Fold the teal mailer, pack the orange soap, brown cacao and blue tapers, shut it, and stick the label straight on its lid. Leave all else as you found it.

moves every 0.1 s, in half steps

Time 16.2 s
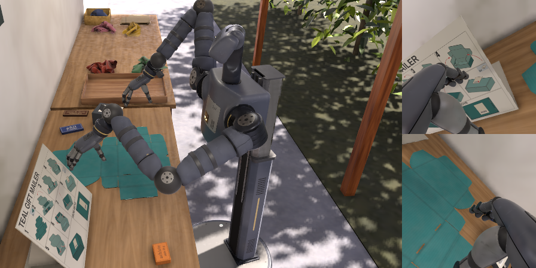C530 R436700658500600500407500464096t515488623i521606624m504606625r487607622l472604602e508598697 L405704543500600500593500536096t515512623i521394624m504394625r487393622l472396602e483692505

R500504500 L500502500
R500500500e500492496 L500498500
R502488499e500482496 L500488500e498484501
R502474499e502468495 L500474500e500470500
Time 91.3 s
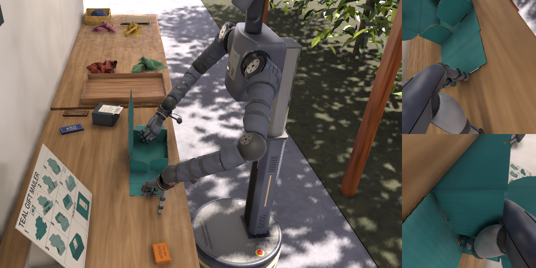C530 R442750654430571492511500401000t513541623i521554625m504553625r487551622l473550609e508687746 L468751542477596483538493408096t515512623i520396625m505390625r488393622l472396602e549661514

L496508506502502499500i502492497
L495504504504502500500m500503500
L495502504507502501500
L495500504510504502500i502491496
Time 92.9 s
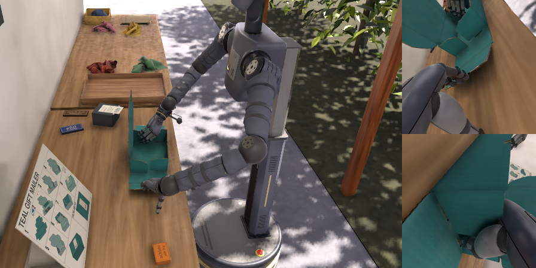C530 R442750654430571492511500401000t513541623i521554625m504553625r487551622l473550609e508687746 L467747543473596507533516407096t515512623i521395624m504393625r488393622l472396602e551665515

hold
L494494520508504499500i502487494
L491486528516504497500
L490484537517504494500
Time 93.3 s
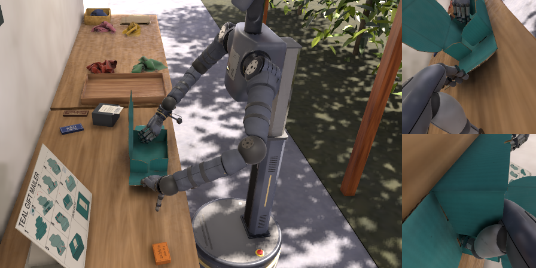C530 R442750654430571492511500401000t513541623i521554625m504553625r487551622l473550609e508687746 L466744546474595515531523408096t515512623i521391622m504393625r488393622l472396602e550665516

L490488542513504494500i502489496
L490486537506500495500
L492488536499500494500i501500500
L492492536i500504502
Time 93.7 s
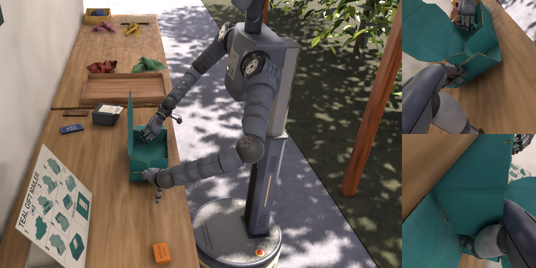C530 R442750654430571492511499401000t513541623i521555625m504553625r487551622l472550609e508687746 L465741554478596518531525408096t515512623i522388621m504393625r488393622l472396602e549665516

L492494541497500497500i499506503
L493496552491498495500i499509503
L490496561484498494500i499510503e478478495
L491502563481498491500i500508502m500499500
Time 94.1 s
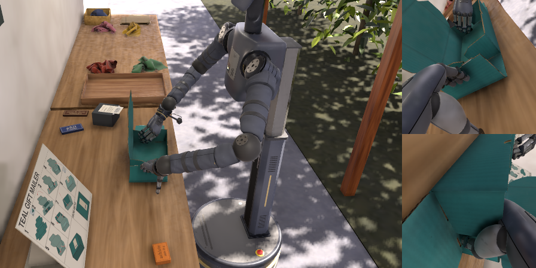C530 R442750654430571492511499401000t513541623i521555625m504553625r487551622l473550609e508687746 L464740565481598510533516407096t515512623i521401625m504395625r488393622l472396602e546663516

L491512559481496491500i500505501
L491526552484498494500i500503501
L492528541492500497500m501498500
L495486509504500500500i500501500m501497500
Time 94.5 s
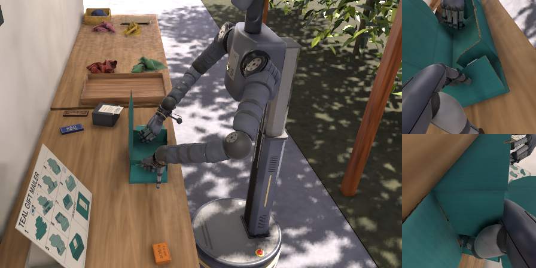C530 R442750654430571492511499401000t513541623i520554625m504553625r487551622l473550609e508687746 L464743575485599501535507407096t515512623i521406627m504395625r488393622l472396602e539663518

L498442472513502505500
L504440435519502507500i500494499
L508464411518502505500i500490498m500498500
L507496398511502504500i500490498m499500500e534488487
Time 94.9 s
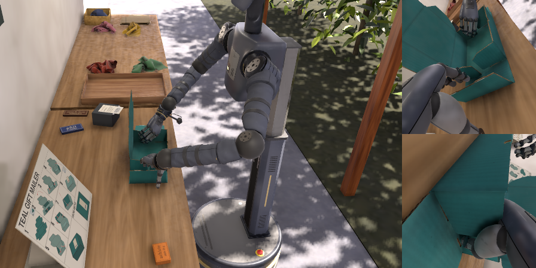C530 R442750654430571492511499401000t513541623i520555625m504553625r487551622l473550609e508687746 L465731560480597513533519408096t515512623i521398625m505392625r488393622l472396602e548659513

L506520405e517494494
L501520443m500501500
L498510481m500501500
hold
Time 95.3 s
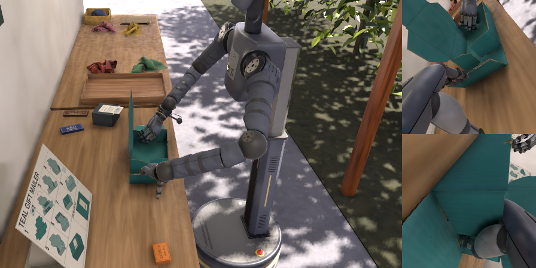C530 R442750654430571492511499401000t513541623i520555625m504553625r487551622l473550609e508687746 L466734550480597514533520408096t515512623i521394624m504393625r488393622l472396602e550658513

L496504500
L497510497
L500536491495500498500
L503560488489498494500
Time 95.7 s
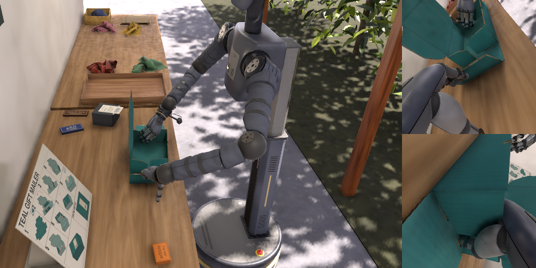C530 R442750654430571492511499401000t513541623i520555625m504553625r487551622l473550609e508687746 L467739548481597511533517407096t515512623i521394624m504393625r488393622l472396602e550659513

L500568500477496488500
L497562517467494486500
L492542536468496488500
L492526550474496490500
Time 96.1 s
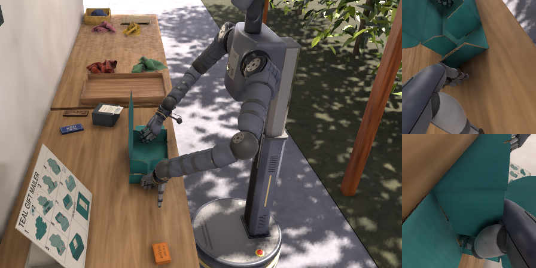C530 R442750654430571492511499401000t513541623i520555625m504553625r487551622l473550609e508687746 L467750552490599490537494407096t515512623i521394624m504393625r488393622l472396602e544661515

L491514548484498494500e468492506
L491510539
L494510527
L496510521
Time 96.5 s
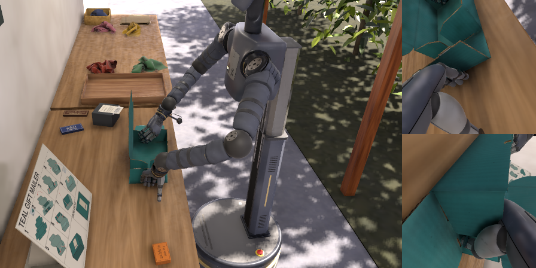C530 R442750654430571492511499401000t513541623i520555625m504553625r487551622l473550609e508687746 L466750559491598485538490408096t515512623i521394624m503396625r488393622l472396602e539661517

L496506515m501496500
L497502508
L497494503503500501500m502496499
L497484503505502502500m502496499
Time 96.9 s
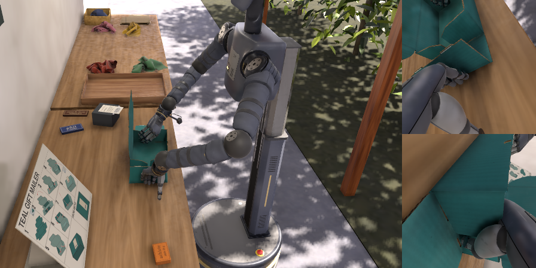C530 R442750654430571492511499401000t513541623i520555625m504553625r487551622l473550609e508687746 L466749561490599487538491408096t515512623i521394624m504395626r488393622l472396602e539661517

L496476506510502502500
L495472509512502503500
L494472511513502505500m500497499
L495472518513502505500
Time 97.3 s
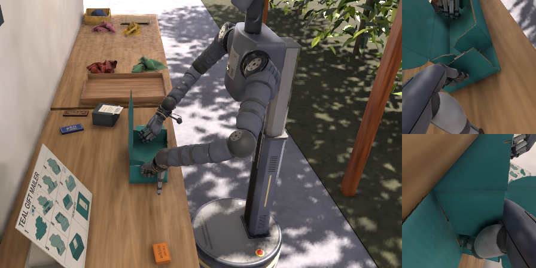C530 R442750654430571492511499401000t513541623i520555625m504553625r487551622l473550609e508687746 L465743563487599495537500407096t515512623i521395625m505393625r488393622l472396602e542660515

L493472523513502505500
L494476525512502503500i501497499m499501500
L495488518m499502501
hold
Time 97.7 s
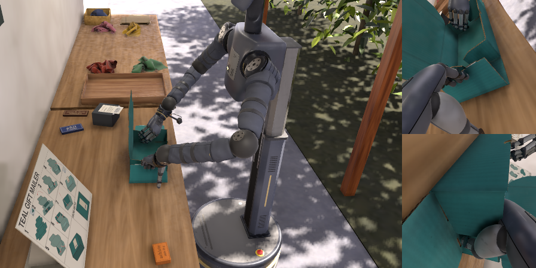C530 R442750654430571492511499401000t513541623i520555625m504553625r487551622l473550609e508687746 L465737568484599503535508407096t515512623i521395625m504392625r488393622l472396602e543659515

L494504501500500500500i500497499
Lm500501500
L496500500i500497499
L495482494506502504500
L492466488510502508500
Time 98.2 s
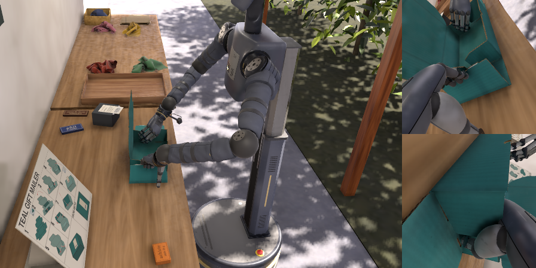C530 R442750654430571492511499401000t513541623i520555625m504553625r487551622l473550609e508687746 L465736568484599503535509407096t515512623i521394624m504394625r488393622l472396602e544659514

L488470492509502511500
L480484500508502512500i500501500
L470502516508502514500i500502501e492510506
L462520528508502514500
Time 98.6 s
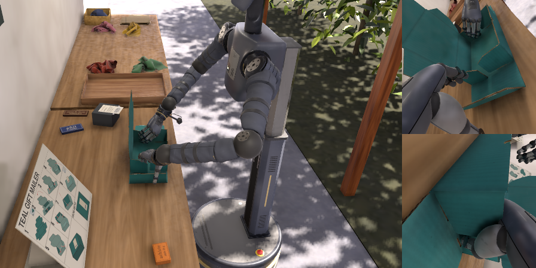C530 R442750654430571492511499401000t513541623i520555625m504553625r487551622l473550609e508687746 L461730568474596512532520407096t515512623i521394624m504394625r488393622l472396602e545659514

L465538529504502509500
L476550524
L485552516
L492550510
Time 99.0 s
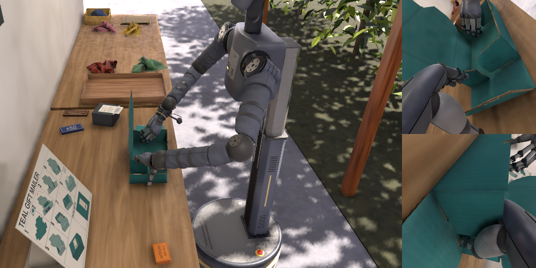C530 R442750654430571492511499401000t513541623i520555625m504553625r487551622l473550609e508687746 L455738573470594514530523407096t515512623i521394624m504394625r488393622l472396602e541667519

L493536514
L495520522
L494510527
L494506525
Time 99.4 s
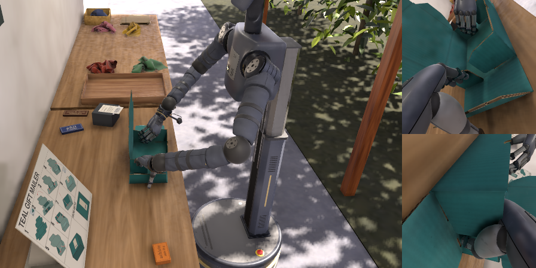C530 R442750654430571492511499401000t513541623i520555625m504553625r487551622l473550609e508687746 L455744577470594514530523407096t515512623i521396625m504394625r488393622l472396602e539670522

L495506518
L495506513i500496499
hold
L496502502i500496499m500499500
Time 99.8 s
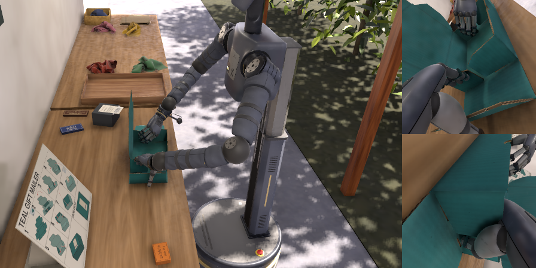C530 R442750654430571492511499401000t513541623i520554625m504553625r487551622l473550609e508687746 L455744579470594514530523407096t515512623i521396625m504395626r488393622l472396602e538670522

L500492480i500495498
L502474462e514472478
L508448459497498499500i500499500e518450466
L512432464494498496500i500501501
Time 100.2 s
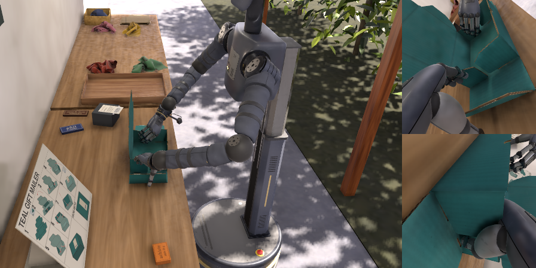C530 R442750654430571492511499401000t513541623i520554625m504553625r487551622l473550609e508687746 L456737573470594513530522407096t515512623i521392623m504394626r488393622l472396602e541665518

L520452447494500492500i500502501
L527482424497500488500
L530500412501498487500
L530506412501498487500
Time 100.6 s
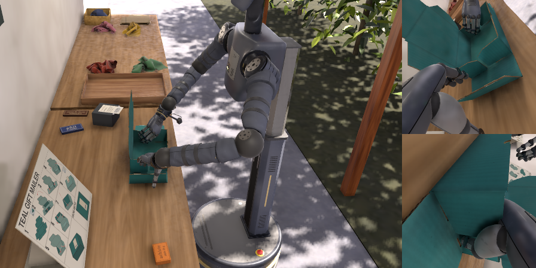C530 R442750654430571492511499401000t513541623i520555625m504553625r487551622l473550609e508687746 L462730558476597510533518407096t515512623i521394624m504394626r488393622l472396602e548657512

L523520428500500489500
L514530448499500492500
L506526473
hold
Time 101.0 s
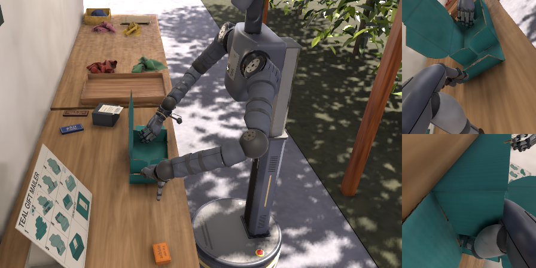C530 R442750654430571492511499401000t513541623i520555625m504553625r487551622l473550609e508687746 L467734546482598510534515407096t515512623i521394624m504394626r488393622l472396602e550657512

hold
hold
L495534504499500503500e494508505
L496564511495498504500e487520510
